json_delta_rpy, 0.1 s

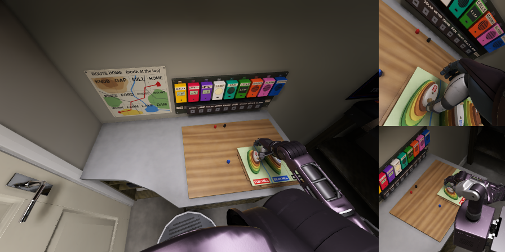R 315 -437 122, 0 -1 -100, 93 -36 0, 67, tips 13 0 104, 18 79 105, 3 79 105, -10 78 102, -23 78 90. Base. Head -17 50. Camera 122 -26 680, 62 -19 -77, -29 -96 0

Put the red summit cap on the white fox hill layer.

{"arm": {"position": {"x": 16.5, "y": 2.4, "z": 0.3}, "grip": 0.82}}
